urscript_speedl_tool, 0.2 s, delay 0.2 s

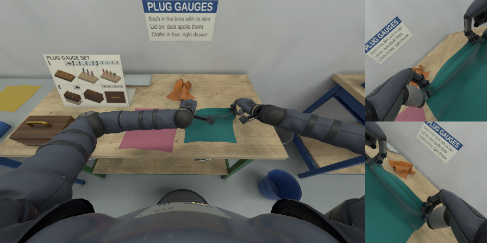R 274 500 419, -8 96 29, -25 -30 92, 0, tips 17 45 122, 24 57 125, 5 54 124, -10 43 56, -22 42 51. L 48 501 410, 6 96 28, -20 29 -94, 0, tips 17 -45 122, 23 -59 125, 7 -56 124, -10 -43 56, -22 -42 51. Base. Head 0 54. Camera 1494, 0 81 58, 100 0 0

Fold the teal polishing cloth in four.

speedl(in_tool([-0.003, 0.045, -0.097, 0.00, 0.00, 0.00]), a=5) # right
rq_move(255) # right
set_thumb([0.000, 0.000, 0.000]) # right
set_index([0.000, 0.000, 0.000]) # right
set_middle([0.000, 0.000, 0.000]) # right
set_ring([0.000, 0.000, 0.000]) # right
set_little([0.000, 0.000, 0.000]) # right
speedl(in_tool([-0.001, -0.045, -0.078, 0.00, 0.00, 0.00]), a=5) # left
rq_move(253) # left
set_thumb([0.000, 0.000, 0.000]) # left
set_index([0.000, 0.000, 0.000]) # left
set_middle([0.000, 0.000, 0.000]) # left
set_ring([0.000, 0.000, 0.000]) # left
set_little([0.000, 0.000, 0.000]) # left
set_base([0.000, 0.000, 0.00])
set_head([0.00, 0.00])
